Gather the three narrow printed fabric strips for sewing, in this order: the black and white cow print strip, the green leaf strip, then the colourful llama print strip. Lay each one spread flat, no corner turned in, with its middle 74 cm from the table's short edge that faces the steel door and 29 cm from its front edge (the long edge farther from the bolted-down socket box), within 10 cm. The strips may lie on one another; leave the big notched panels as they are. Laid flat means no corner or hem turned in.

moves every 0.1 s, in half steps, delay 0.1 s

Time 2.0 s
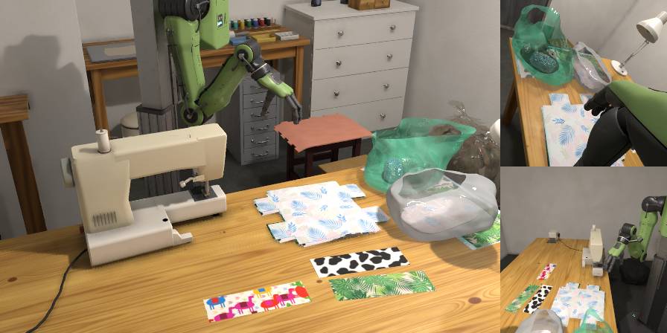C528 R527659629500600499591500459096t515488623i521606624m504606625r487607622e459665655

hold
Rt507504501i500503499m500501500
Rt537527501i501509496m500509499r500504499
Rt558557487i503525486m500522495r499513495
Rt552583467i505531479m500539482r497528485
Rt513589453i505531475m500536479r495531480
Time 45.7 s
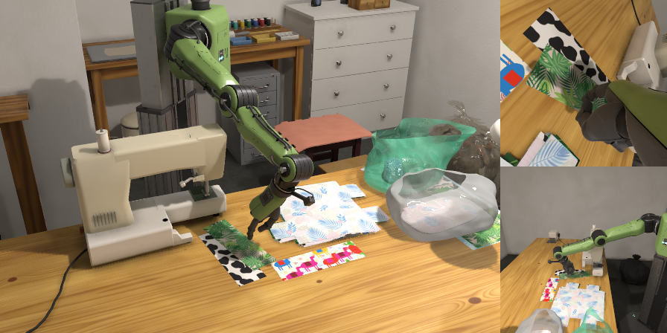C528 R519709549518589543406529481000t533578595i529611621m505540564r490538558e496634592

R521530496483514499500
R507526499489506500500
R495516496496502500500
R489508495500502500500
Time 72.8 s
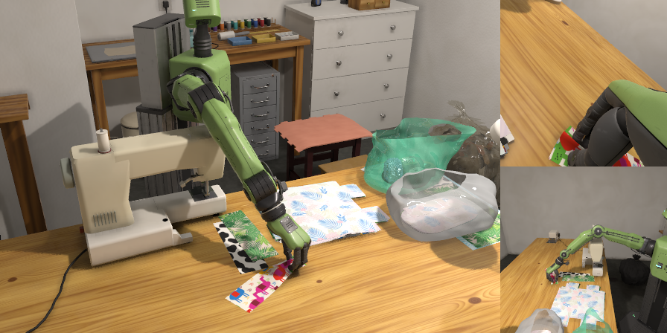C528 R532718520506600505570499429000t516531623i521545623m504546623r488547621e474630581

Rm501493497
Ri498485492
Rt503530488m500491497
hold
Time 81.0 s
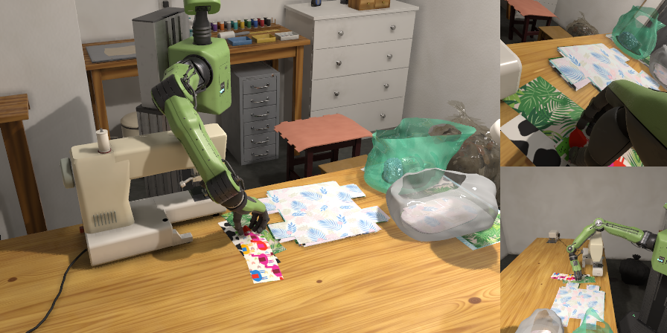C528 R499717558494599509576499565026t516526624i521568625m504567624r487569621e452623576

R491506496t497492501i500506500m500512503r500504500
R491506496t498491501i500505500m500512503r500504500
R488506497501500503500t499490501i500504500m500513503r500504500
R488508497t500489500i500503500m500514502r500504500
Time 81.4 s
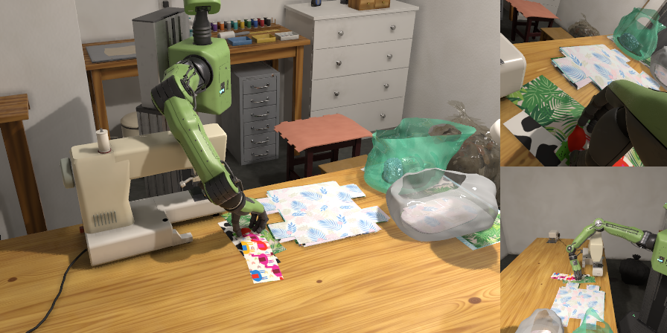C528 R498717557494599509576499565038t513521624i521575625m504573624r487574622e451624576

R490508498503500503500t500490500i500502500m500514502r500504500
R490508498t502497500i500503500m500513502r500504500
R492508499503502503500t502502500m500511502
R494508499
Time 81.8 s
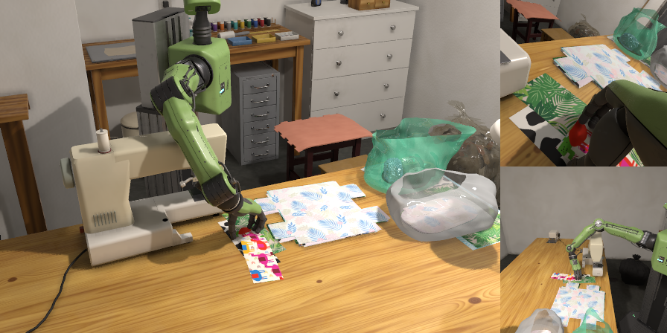C528 R497717556493599510576498565054t514511624i521578625m504581625r487579622e451625576

R493508501
Rm500506502
R497508501t500501500m500504502
Rm500502503
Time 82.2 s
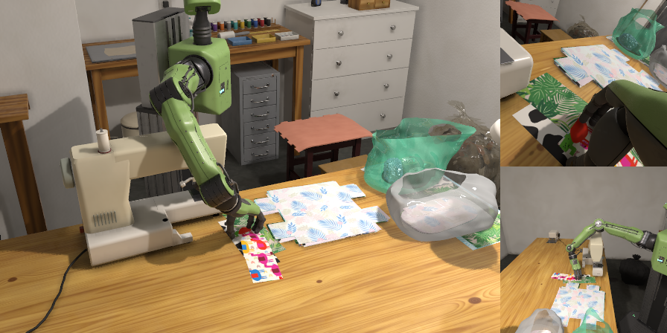C528 R496717556494599511576498564052t515514624i521579625m504584625r487579622e450625576

Rm500501503
R499506502500500504500t500496500i500504500m501505502r500504500
R501500503502502505500
R501492503506504507500t500495500i500505500m501507501r500505500
R502478501509508509500t500495500i500505500m500509501r500505500
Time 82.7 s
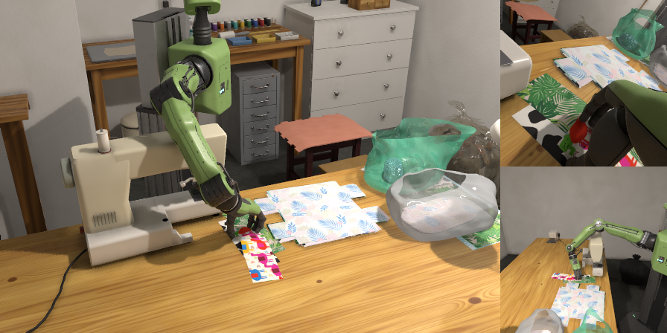C528 R496716556492599514577498563059t515511624i521583625m504588627r487583622e451625576

R503464499512512507500m500504499
R500454491512514507500t500493500i500507500r500507500
R497452483513516506500i500505500r500505500
R498466486507512503500m500499499
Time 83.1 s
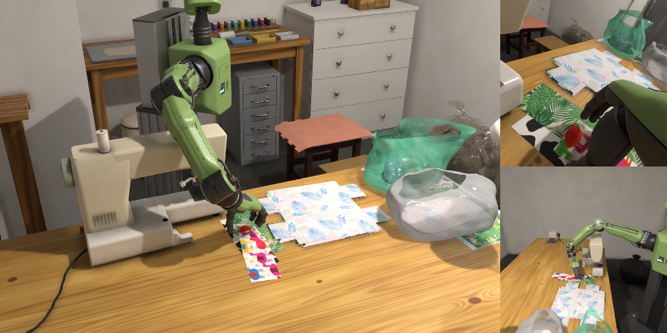C528 R496708555489597523583496556072t515504624i521590625m504592626r487590622e450623576

hold
hold
hold
R508504492494504499500t500509500i500492500m500492500r500492500
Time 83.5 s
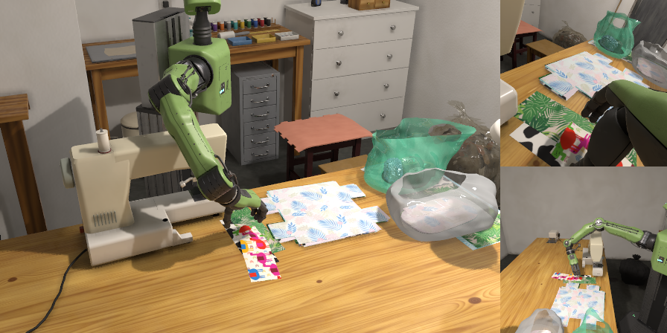C528 R496706554489596524584496554073t515503624i521591625m504591625r487591622e450623576

R514508484488506497500t500512500i500488500m500488500r500488500
R520510478483508495500t500512500i500488500m500488500r500488500
R520514478481508494500t500511500i500488500m500488500r500488500
R520516480482508492500t500509500i500495500m500495500r500495500
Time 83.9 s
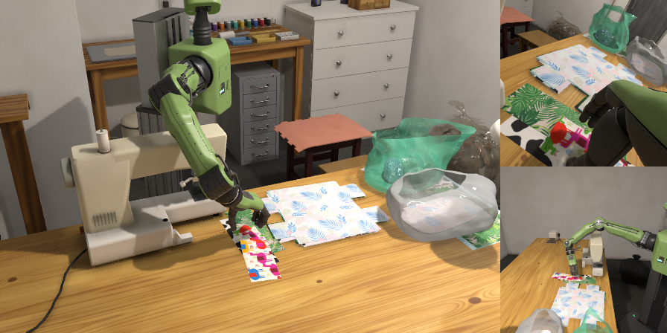C528 R500709549494599514587499549043t515517624i521575626m504576625r487576622e449622576

R515518485484508493500t500502500i500495500m500495500r500495500
R512518488485506494500t500502500r500497500
R508520492487502494500i500497500m500499500
R503520497489500495500t501509498i500494499m500497499
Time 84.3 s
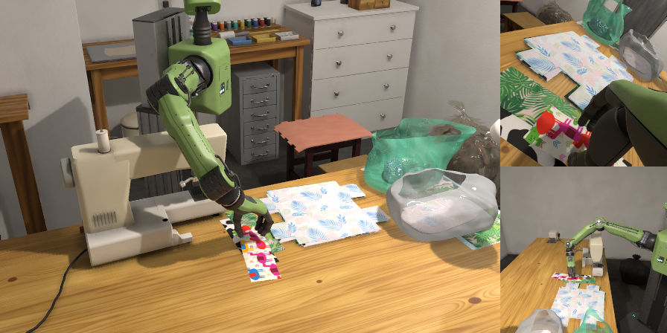C528 R502712547498600505589500546038t515520624i521572625m504573625r487573622e448623576

R500520500492498494500t500502500i500498500m500499500
R499518502492498494500i500501500
R499516502491496496500
R499514502493496497500
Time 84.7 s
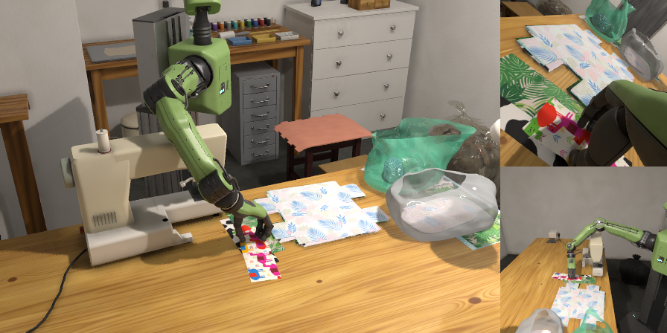C528 R502716547501600499588499548035t515522624i521571625m504572625r487572622e446624576

R499512502493496497500
hold
hold
hold
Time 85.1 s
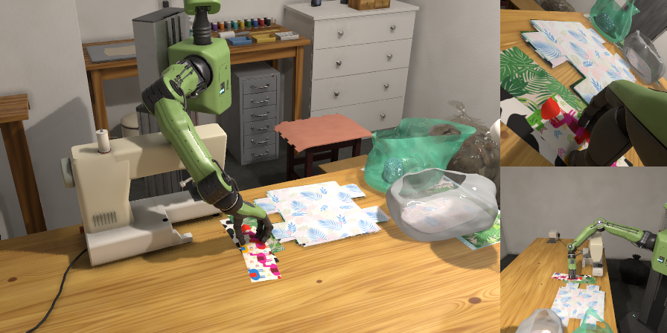C528 R502717547503600496587499550035t515522624i521571625m504572625r487572622e445625576

R500496500501498503500
R497486501505494504500
R494474504510488507500
R490468509514484508500t500496500i500504500m500504500r500504500
R485474515514484508500t500494500i500506500m500506500r500506500
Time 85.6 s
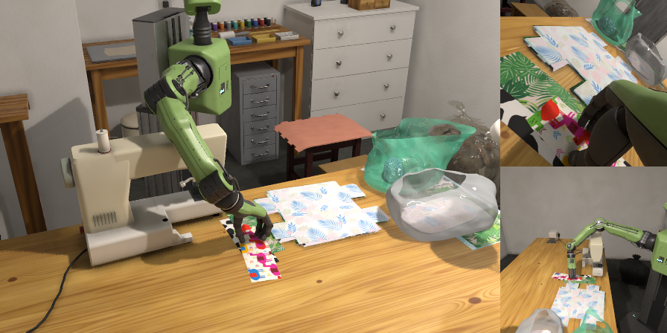C528 R501713547500600502583499556036t515521624i521572625m504573625r487573622e448623576

R480488520516486509500
R476494520516486509500
R476494520515486511500
R479496519511484509500
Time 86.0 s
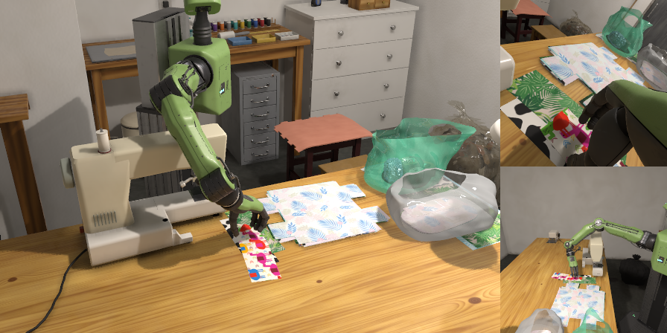C528 R496711552492599512577498564047t515516624i521578625m504578625r487578622e451623576

R484502517509480510500
R485506515507478510500
R487504514507480510500
R491502509504488506500
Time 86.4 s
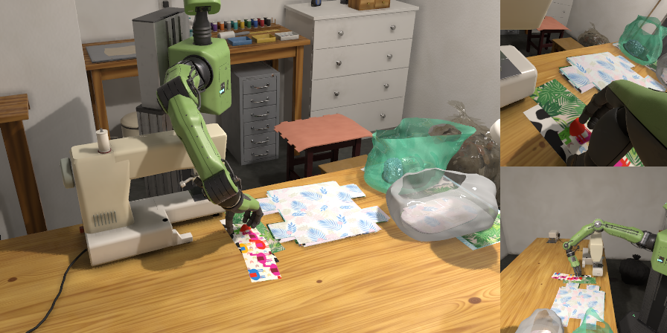C528 R493712555485598516568499573047t515516624i521578625m504578625r487578622e457624576

R498500505501494503500
R499500502
hold
R500502500500502500500
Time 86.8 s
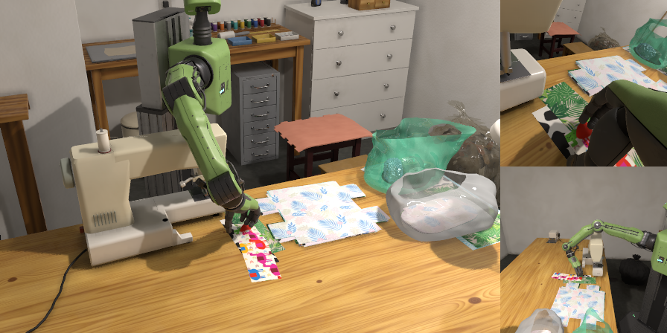C528 R492712555483597516565499576047t515516624i521578625m504578625r487578622e458625576

R497510501498506499500
R497518503496510498500
R497522503495506496500
R500520500494498493500
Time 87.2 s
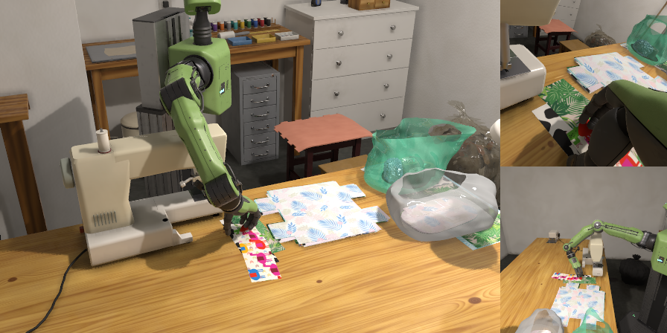C528 R492715556485598515569499573047t515516624i521578625m504578625r487578622e456625576

R500516500494496493500
R499512502495496496500
R499508502
Rm499500501
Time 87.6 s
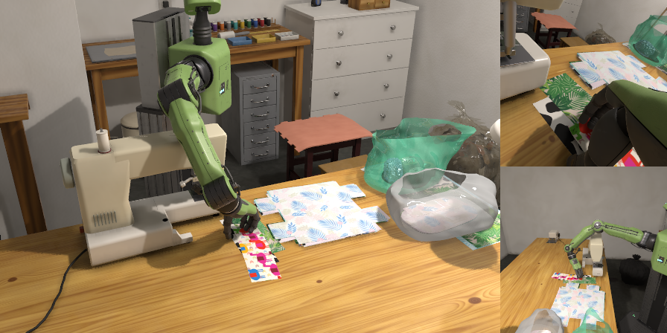C528 R492717556488599512567499575047t515516624i521578625m504577625r487578621e455626576

Rr500501500
hold
R500504500
R499494497503504503500
R499484497506506507500m499501501
R502468496509504510500
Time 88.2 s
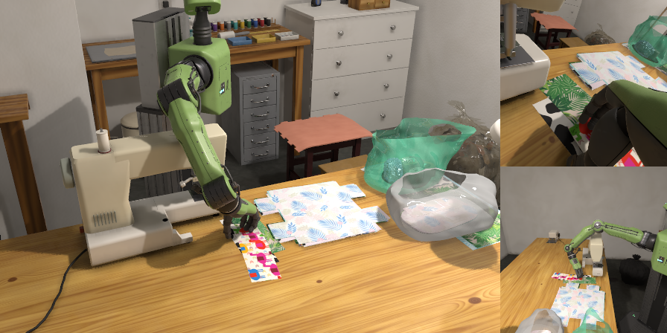C528 R492716556487598514568499573047t515516624i521578625m504578626r487578621e455626576

R503458497509500510500m501500500
R504470500506498507500m501500500
R502488501
hold
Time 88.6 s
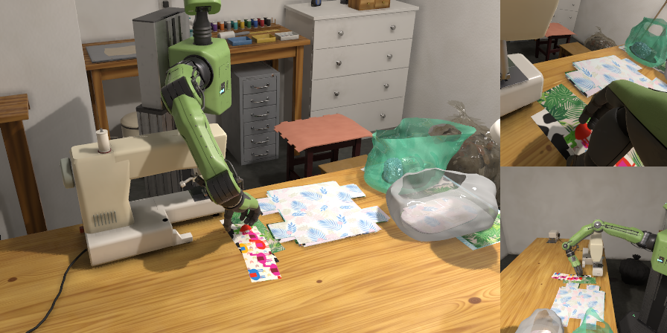C528 R492710555482597519568499573047t515516624i521578625m504578626r487578621e457624576

hold
hold
hold
R507514503492492492500
R515528505487484485500
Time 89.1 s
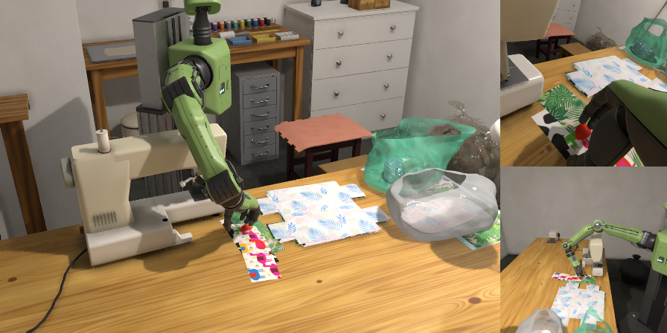C528 R493711555483597517567499575047t515516624i521578625m504578626r487578621e457624576

R514530504485482485500
R506526501487486485500
R500520500490490489500
R498514499493492490500
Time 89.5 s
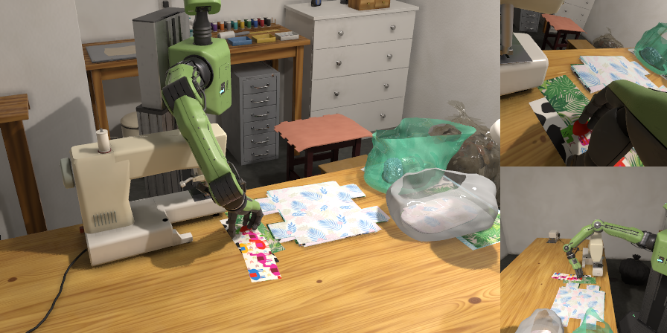C528 R495717555492599506558500581047t515516624i521578625m504578626r487578621e457624576

R500508500
hold
hold
hold
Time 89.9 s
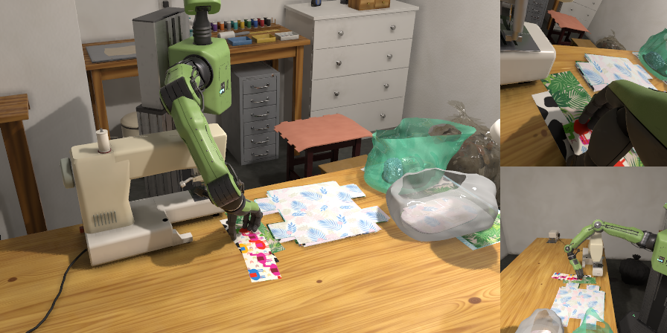C528 R495717555494600505556499583047t515516624i521578625m504577625r487578621e456625576

hold
Rm499501501
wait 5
R500494500504506506500
R501480498508510512500
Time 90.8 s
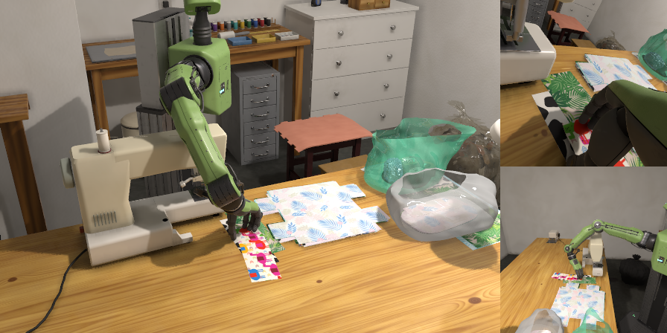C528 R495717555493600506558499582047t515516624i521578625m504578625r487578621e456625576

R503462497512514518500
R507448494512512518500t500496500i500504500m500504500r500504500
R517444477500504504500t500488500i500513500m501512500r500512500
R528448458485494489500t500480500i500520500m501519500r500519500
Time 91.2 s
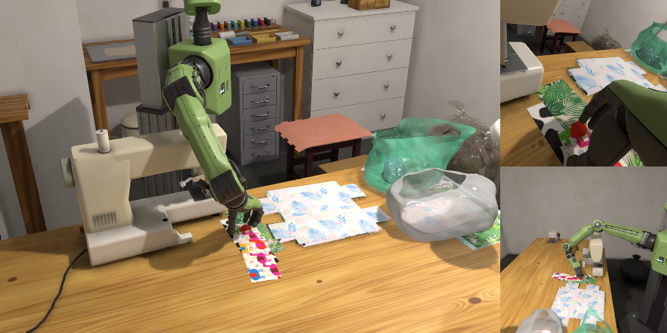C528 R495709555484598514563499577051t515514624i521580625m503580626r487580622e459623577

R532456448476490481500t500477499i500524499m500523500r500521500
R530460448475488478500t500482498m500517499
R524464450473488477500r500508500
R524466450472486479500r500505500
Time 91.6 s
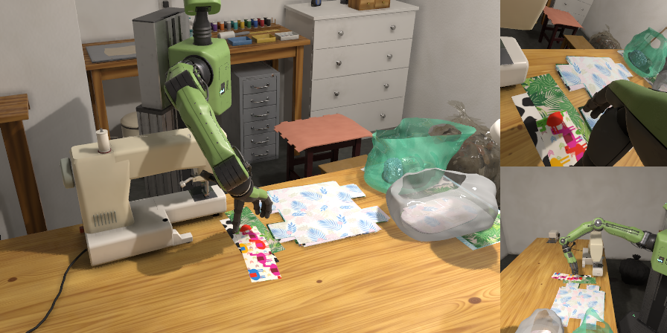C528 R502700544497600497558504582096t515490623i521605624m504605626r487603622e460619578

R523468449471488481500
R524468451471488481500
R521466452471488481500
R518466453471486481500
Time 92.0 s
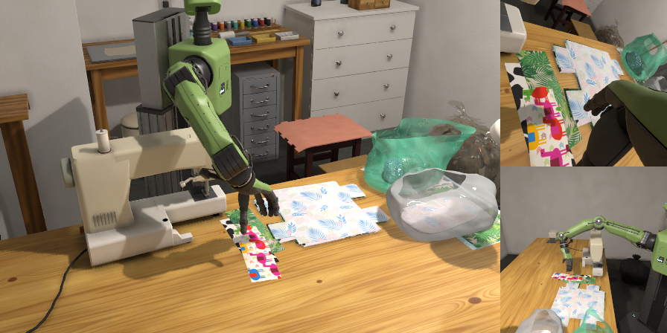C528 R507693533513597478551512585096t515488623i521604625m504606625r487607622e459617578

R518466453471488483500
R517468457472488483500
R509478474483492490500
hold
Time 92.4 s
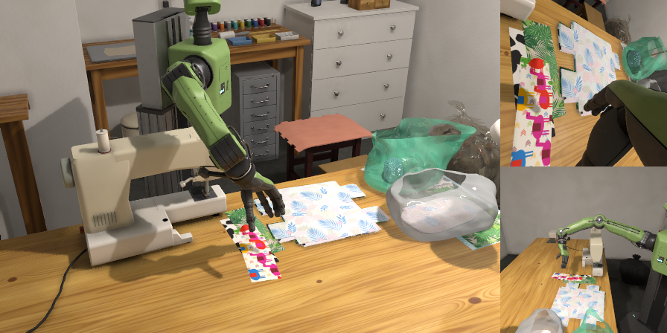C528 R511686523527589462546523586096t515488623i521604625m504606625r487607622e458615579

R501500498
hold
hold
hold
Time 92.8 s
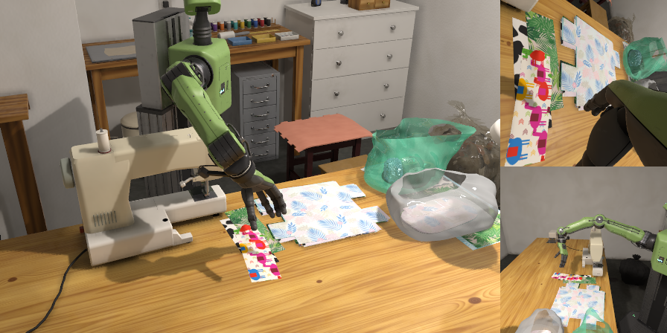C528 R511686522527588461546524586096t515488623i521604625m504606625r487607622e458615579

hold
hold
hold
hold
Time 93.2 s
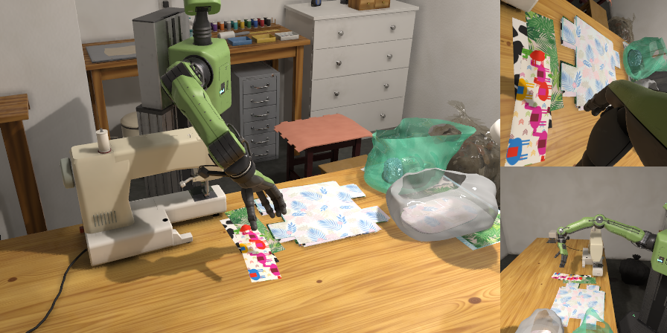C528 R511686522527588461546524586096t515488623i521604625m504606625r487607622e458615579

hold
hold
hold
hold
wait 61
done
